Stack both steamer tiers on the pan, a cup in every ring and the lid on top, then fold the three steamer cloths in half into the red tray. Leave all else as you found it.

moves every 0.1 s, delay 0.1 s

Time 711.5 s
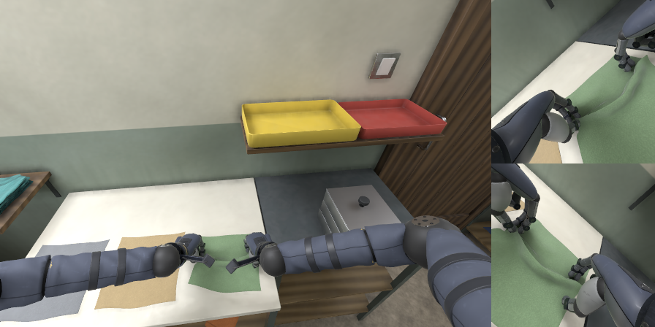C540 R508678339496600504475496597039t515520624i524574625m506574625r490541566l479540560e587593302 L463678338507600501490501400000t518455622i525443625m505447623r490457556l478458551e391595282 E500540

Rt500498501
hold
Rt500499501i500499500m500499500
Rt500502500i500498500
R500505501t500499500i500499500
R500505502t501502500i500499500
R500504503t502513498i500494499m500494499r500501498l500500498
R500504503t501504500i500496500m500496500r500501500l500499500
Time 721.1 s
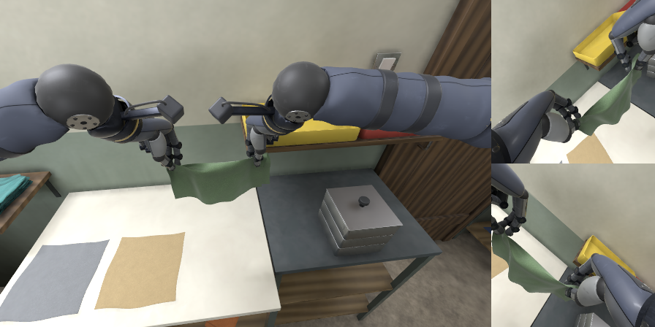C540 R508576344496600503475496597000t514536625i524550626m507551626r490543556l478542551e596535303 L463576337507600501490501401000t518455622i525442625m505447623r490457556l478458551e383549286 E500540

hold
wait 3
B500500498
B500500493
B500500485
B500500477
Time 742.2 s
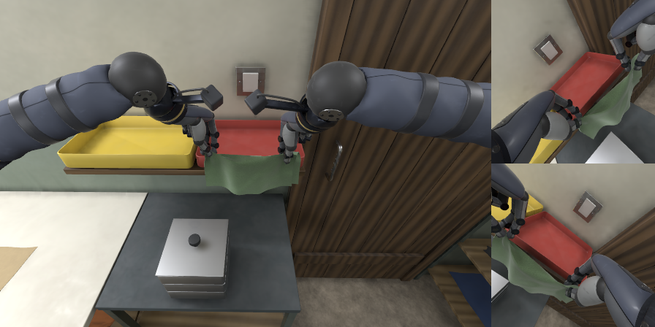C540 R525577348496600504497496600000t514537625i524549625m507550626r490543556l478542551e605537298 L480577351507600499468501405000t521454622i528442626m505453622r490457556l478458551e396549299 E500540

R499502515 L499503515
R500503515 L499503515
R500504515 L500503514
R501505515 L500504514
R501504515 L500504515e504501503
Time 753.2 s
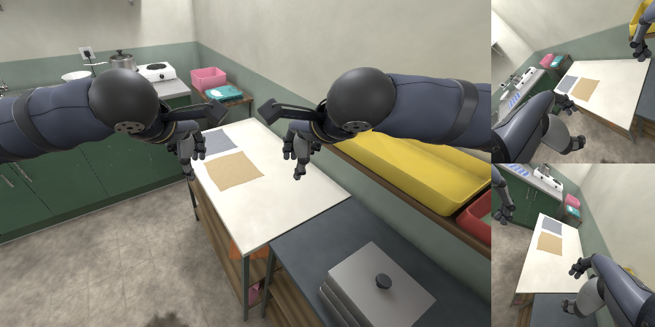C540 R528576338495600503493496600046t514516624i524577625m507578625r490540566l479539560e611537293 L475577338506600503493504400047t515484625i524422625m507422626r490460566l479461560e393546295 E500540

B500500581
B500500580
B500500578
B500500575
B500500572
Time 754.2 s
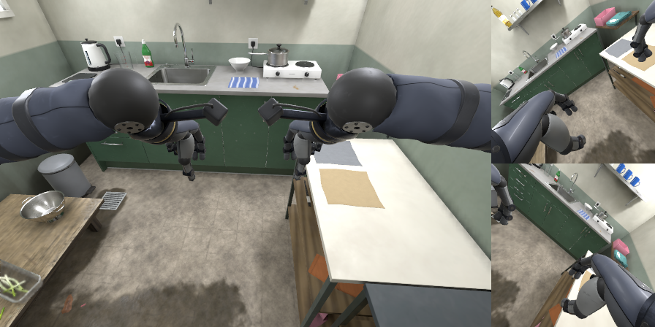C540 R528576338495600503493496600046t514516624i524577625m507578625r490540566l479539560e610537296 L475577338506600503493504400047t515484625i524422625m507422626r490460566l479461560e391546293 E500540

R501500500 B500500548
B500499543
B500499539
L501499499 B500499534
B501499528
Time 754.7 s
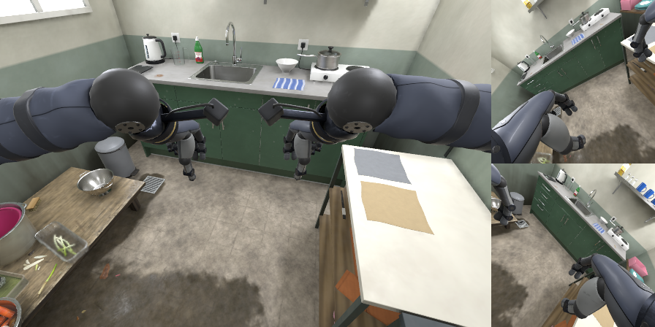C540 R528576338495600503493496600046t514516624i524577625m507578625r490540566l479539560e610537295 L475577338506600503493504400047t515484625i524422625m507422626r490460566l479461560e392546294 E500540

L501500500 B501499522
R501500500 B500499517
R502500499 L502500500 B500499512
B500499506
hold
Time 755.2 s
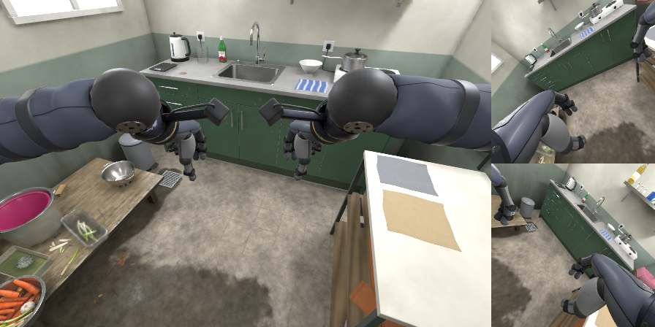C540 R529576338495600503493496600046t514516624i524577625m507578625r490540566l479539560e612537293 L476577338506600503493504400047t515484625i524422625m507422626r490460566l479461560e393546296 E500540

hold
B500500500
B502500499
B508500497
B517500494
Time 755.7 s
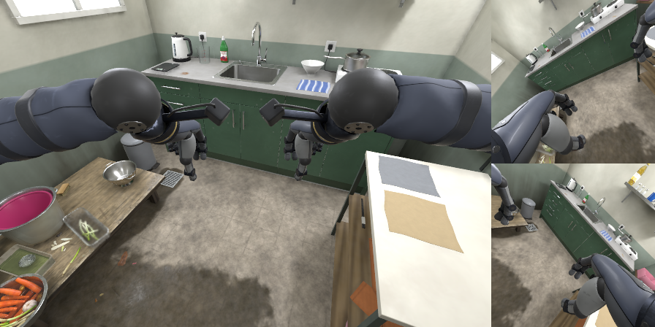C540 R529576338495600504493496600046t514516624i524577625m507578625r490540566l479539560e612537294 L476576338506600503493504400047t515484625i524422625m507422626r490460566l479461560e394546297 E500540

B526500492
B534500491
B541500489
B547500485
B553499481
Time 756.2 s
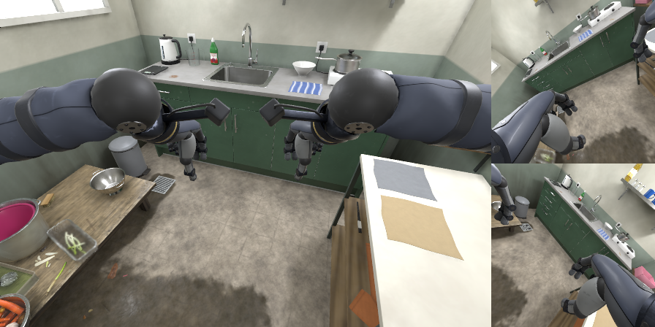C540 R529576338495600503493496600046t514516624i524577625m507578625r490540566l479539560e612537295 L476576338506600503493504400047t515484625i524422625m507422626r490460566l479461560e394546299 E500540

B558499478
B562499478
B565499477
B567499475
B568499474
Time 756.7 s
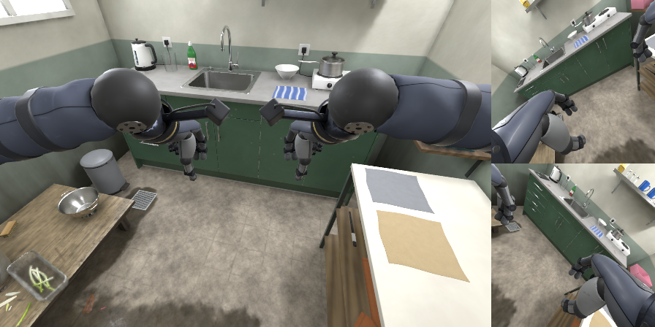C540 R529576338495600503493496600046t514516624i524577625m507578625r490540566l479539560e612537296 L476577338506600503493504400047t515484625i524422625m507422626r490460566l479461560e394546301 E500540

R501500499 B567498474
B566498474
B564499477
B561499479
B556499479
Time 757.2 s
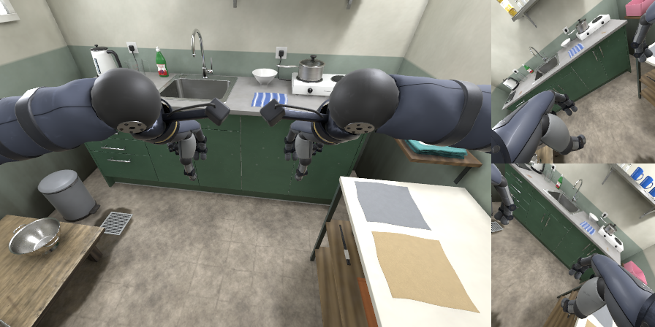C540 R529577338495600503493496600046t514516624i524577625m507578625r490540566l479539560e612537295 L476577338505600503493503400047t515484625i524422625m507422626r490460566l479461560e394546300 E500540

B550499481
R500499498 B544499484
B537499486
B530499489
B522500493
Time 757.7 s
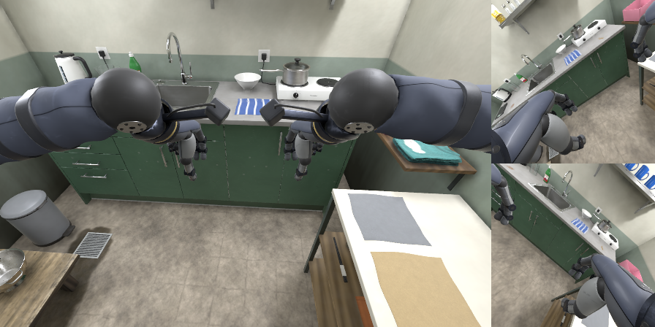C540 R529577338495600503493497600046t514516624i524577625m507578625r490540566l479539560e612537293 L476577338505600503493503400047t515484625i524422625m507422626r490460566l479461560e393546297 E500540

B514500496
B506500497
B505500498
B512500498
B523500498
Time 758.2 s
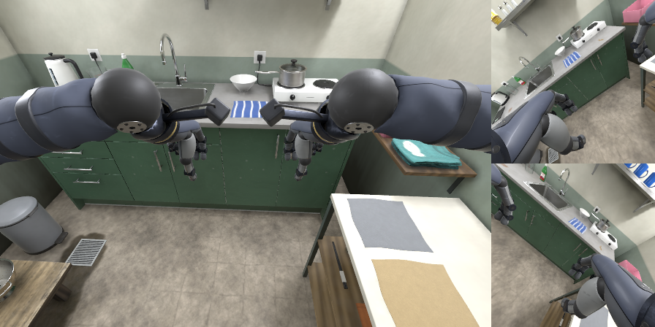C540 R529576338495600504493496600046t514516624i524577625m507578625r490540566l479539560e612537295 L476576338506600503493504400047t515484625i524422625m507422626r490460566l479461560e394546298 E500540

B532500500
B540500502
B548500502
B554500502
B559500501
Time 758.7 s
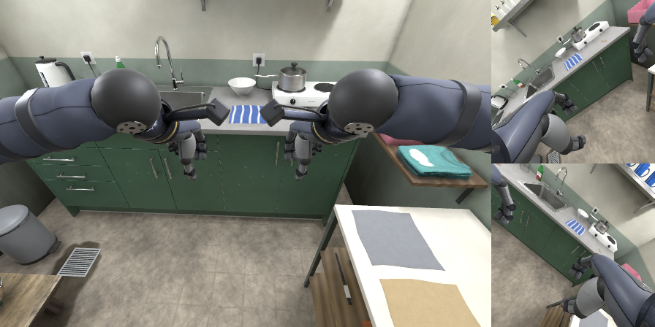C540 R529577338495600503493496600046t514516624i524577625m507578625r490540566l479539560e612537296 L476577338505600503493504400047t515484625i524422625m507422626r490460566l479461560e393546299 E500540

B562500501
B565500501
B566500501
B566500500
B564500500
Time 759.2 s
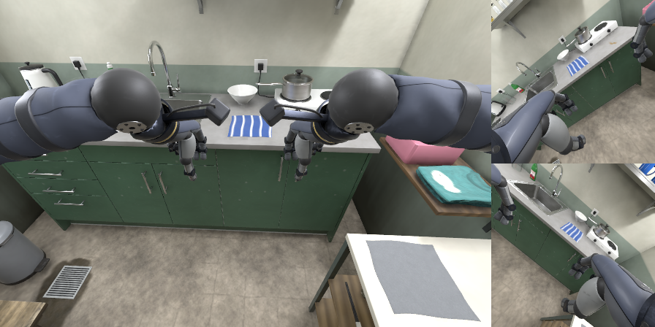C540 R529577338495600503493496600046t514516624i524577625m507578625r490540566l479539560e612537293 L476577338506600503493503400047t515484625i524422625m507422626r490460566l479461560e393546295 E500540

R500499498 B560500500
B556500500
B550500500
B543500500
B535500501
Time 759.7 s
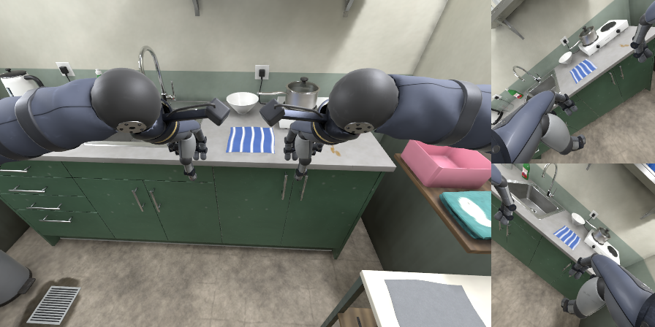C540 R529577338495600503493497600046t514516624i524577625m507578625r490540566l479539560e612537292 L476577338505600503493503400047t515484625i524422625m507422626r490460566l479461560e393546295 E500540

B527500501
B517500500
B508500499
B501500496
B499500491
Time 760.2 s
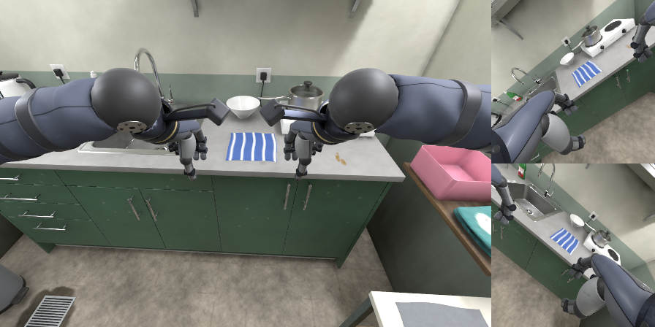C540 R529577338495600503493497600046t514516624i524577625m507578625r490540566l479539560e612537292 L476577338506600503493503400047t515484625i524422625m507422626r490460566l479461560e393546295 E500540

B499500484
B500500477
L502501502 B500500471
B500500465
B500500459
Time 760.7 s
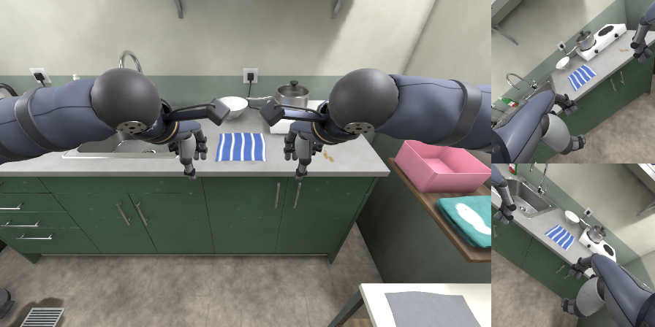C540 R529577338495600503493496600046t514516624i524577625m507578625r490540566l479539560e612537293 L476577338506600503493503400047t515484625i524422625m507422626r490460566l479461560e394546295 E500540

R501499498 B500500454
B500500449
R501500500 B500500444
L501500501 B500500440
R501500500 B500500435
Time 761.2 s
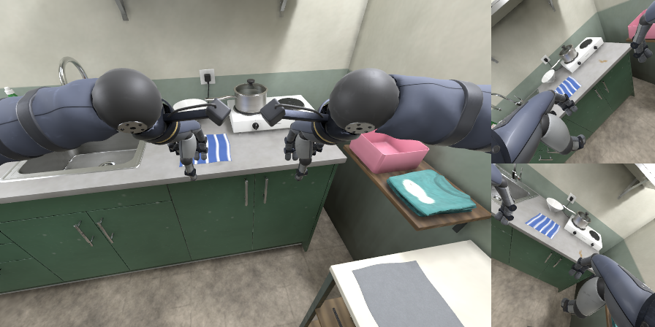C540 R529576338495600503493496600046t514516624i524577625m507578625r490540566l479539560e612537293 L476577338506600503493504400047t515484625i524422625m507422626r490460566l479461560e394546296 E500540

B500500431
B500500427
B500500425
B500500422
B500500420
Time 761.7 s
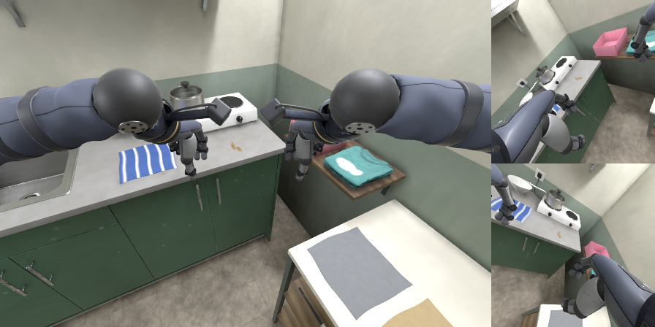C540 R529576338495600503493496600046t514516624i524577625m507578625r490540566l479539560e614537289 L476577338505600503493504400047t515484625i524422625m507422626r490460566l479461560e396546299 E500540

B499500418
R501500499 B499500417
B500500416
L501499499 B500500416
B500500417
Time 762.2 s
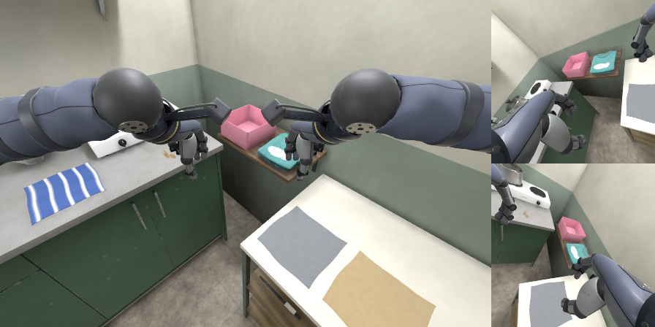C540 R529576338495600503493496600046t514516624i524577625m507578625r490540566l479539560e614537289 L476577338505600503493504400047t515484625i524422625m507422626r490460566l479461560e396546300 E500540

B500500418
B500500420
B500500422
B500500424
B500500427
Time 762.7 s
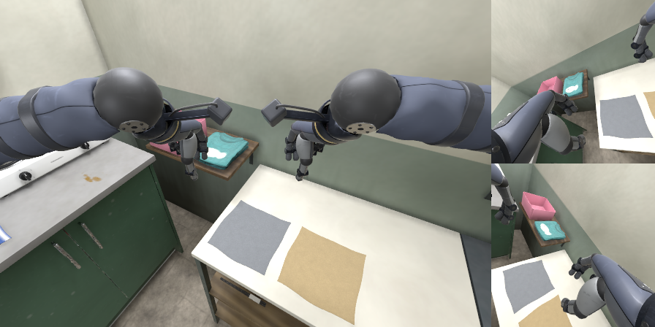C540 R529577338495600503493496600046t514516624i524577625m507578625r490540566l479539560e614537289 L476576338505600503493504400047t515484625i524422625m507422626r490460566l479461560e396546299 E500540

B500500431
L499500499 B500500435
R499499500 B500500440
B500500445
B500500450
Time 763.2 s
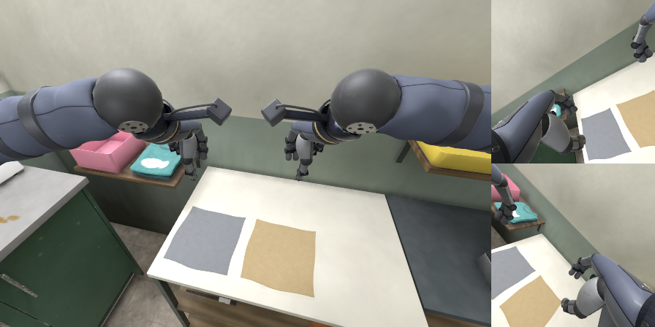C540 R529576338495600503493496600046t514516624i524577625m507578625r490540566l479539560e612537293 L476576338505600503493504400047t515484625i524422625m507422626r490460566l479461560e393546296 E500540

L499500500 B500500455
B500500460
R499500499 B500500466
B499500473
R499500500 L499500499 B499500480
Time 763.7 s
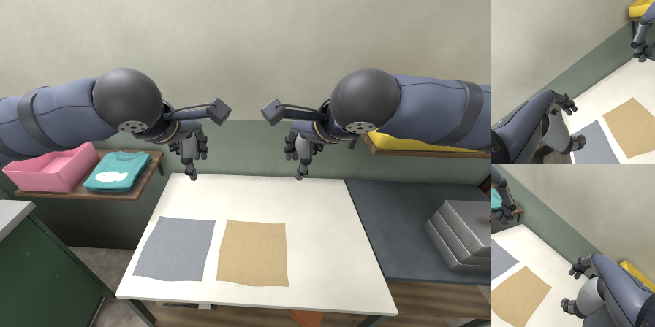C540 R529576338495600503493496600046t514516624i524577625m507578625r490540566l479539560e612537292 L476576338505600503493504400047t515484625i524422625m507422626r490460566l479461560e394546297 E500540

B500500486
R498500500 L498500500 B501500492
hold
hold
hold
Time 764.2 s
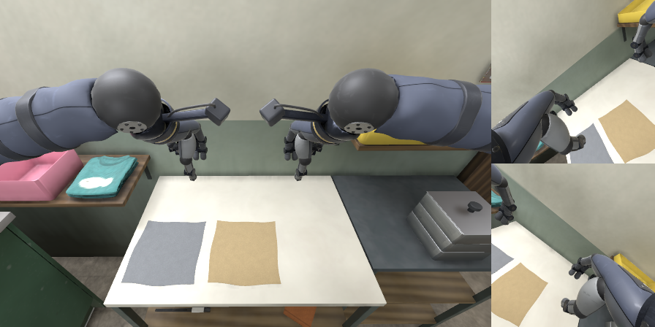C540 R529577338495600503493496600046t514516624i524577625m507578625r490540566l479539560e612537293 L476577338505600503493504400047t515484625i524422625m507422626r490460566l479461560e393546296 E500540

hold
hold
hold
L500500500
hold
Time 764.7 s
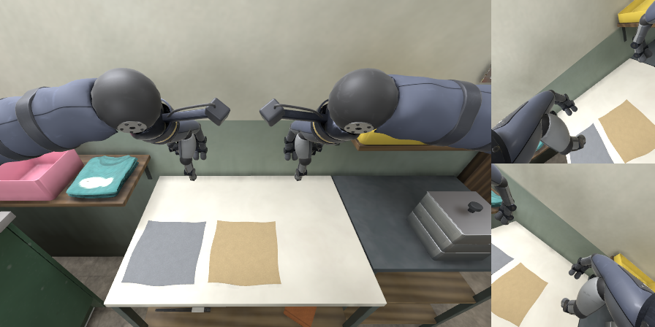C540 R529576338495600503493496600046t514516624i524577625m507578625r490540566l479539560e612537293 L476577338506600503493504400047t515484625i524422625m507422626r490460566l479461560e393546296 E500540

hold
R500506501 L500506501
R499513502 L501513503
R498521504 L501521504
R498526505500501500500 L501526505500501500500
